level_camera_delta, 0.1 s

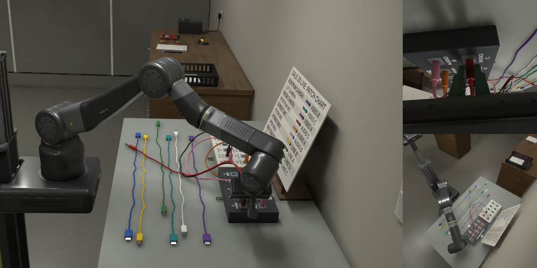R 171 734 1237, -4 75 66, -100 1 -7, 12. Base. Camera 1664, 2 39 92, 100 -6 0

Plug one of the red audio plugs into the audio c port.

R499510504499500500488 B500500500
